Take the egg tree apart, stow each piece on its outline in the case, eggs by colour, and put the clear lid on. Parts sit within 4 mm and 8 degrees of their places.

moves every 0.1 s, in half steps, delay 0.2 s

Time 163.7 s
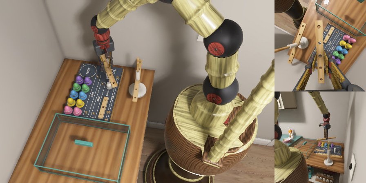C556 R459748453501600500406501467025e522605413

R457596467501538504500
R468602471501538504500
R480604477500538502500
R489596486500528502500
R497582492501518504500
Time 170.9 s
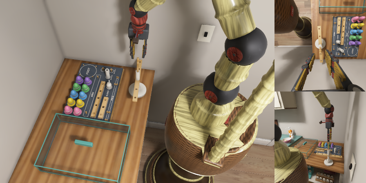C556 R502730462500600500401500513040e553589405

hold
R501496496
R501496496
hold
hold
hold
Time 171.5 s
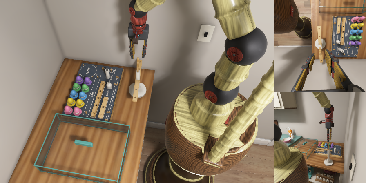C556 R501730462500600500401500513040e553589405

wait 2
R502514498
R504536497
R504558497
R502572500
R502582500
R502582500
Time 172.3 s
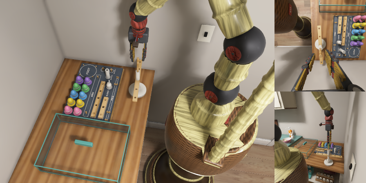C556 R502736462500600500401500513040e550592409

R504578497
R504570497502498502460
R504552497
R503534495
R501516496
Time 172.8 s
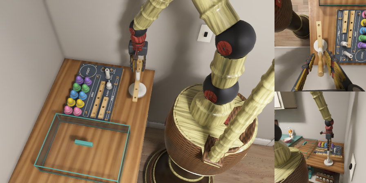C556 R501759462501600500401501513040e540602419

hold
hold
hold
hold
hold
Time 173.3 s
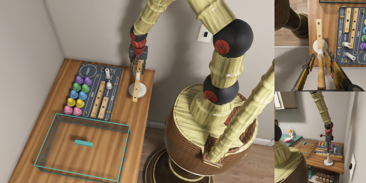C556 R502764462500600500401500512035e538605422

hold
hold
hold
R502484500
R502468500
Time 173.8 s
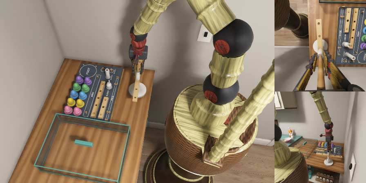C556 R502764462500600500401500512021e538605422

R502444498
R501424496
R500402498
R502390498
R502384498
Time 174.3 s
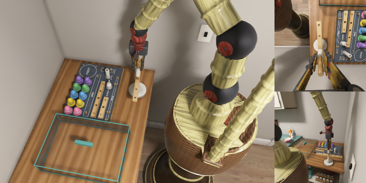C556 R502754462500600501401499512021e543599416

R500384498
R500386498
R500392500
R498410502
R493434505
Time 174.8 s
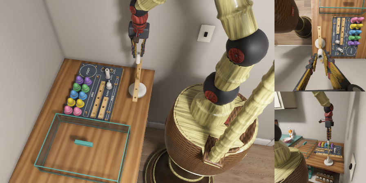C556 R502725462500600501401499512021e555587402

R477470518
R461506533
R449542544498502500500
R442564549
R442576549
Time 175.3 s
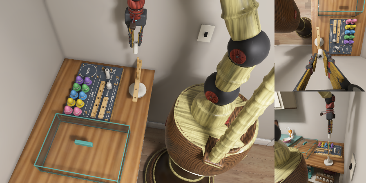C556 R497713465500600500401500513021e556585402

R443578547502502502500
R447580544
R447582542
R447584542503502504500
R449586542
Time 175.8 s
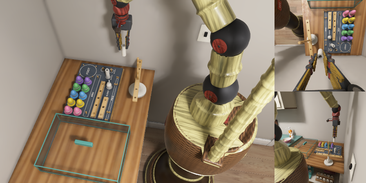C556 R481733479501600499401501514021e538598420

R450588540502502502500
R452590537
R455592535
R461592531503502504500
R472584523
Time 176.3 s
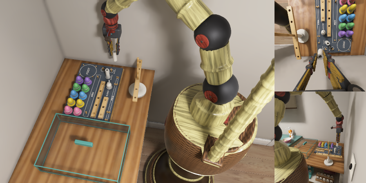C556 R467757490501600499401502516021e522617434

R480572514
R491554506
R500536500
R502520498
R502510498502500500500
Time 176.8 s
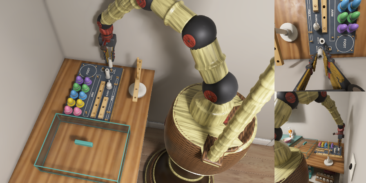C556 R460777496501600499401501517021e513635443

R502504498
hold
hold
hold
hold
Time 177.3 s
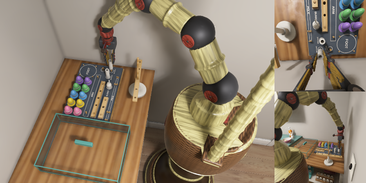C556 R460782496500600500401500517021e512637443

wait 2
R502504498
R502512498502500500500
R504522497
R502524498
R501522496
R502518498
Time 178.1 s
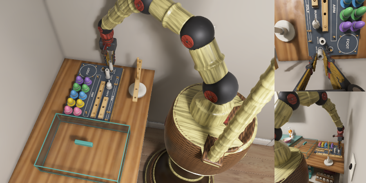C556 R460785496501600501401500517021e511639444

R502508498
hold
hold
R502498498500500500510
hold
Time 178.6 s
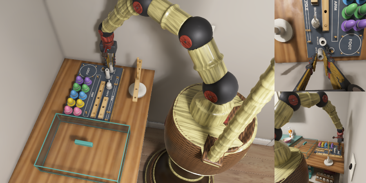C556 R460789496500600501401500517021e510642445

hold
hold
hold
hold
hold
hold
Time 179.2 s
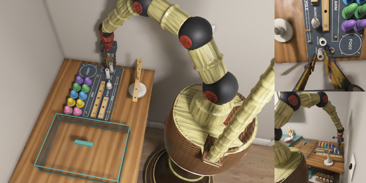C556 R460789496501600501401500517031e510642445

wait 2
R502478498
R501454496500500500510
R504424491
R512410477
R521404458500498500500
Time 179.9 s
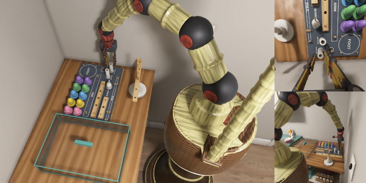C556 R460787496501600501401500517031e511639444

R527410438
R530424421498498500500
R533436411498498498500
R535448404498498498500
R539456401498496498500
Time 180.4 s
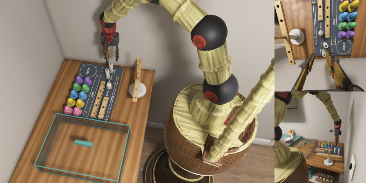C556 R465763484499600502401499515041e520619432

R551468401
R560476404498498498500
R571492412498498498500
R582506424
R590528445498498498500
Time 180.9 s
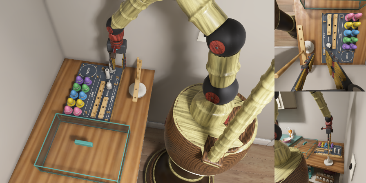C556 R475753462499600501401499513041e530603416

R587546466
R568562482498498498500
R543566492
R520556498
R508536501
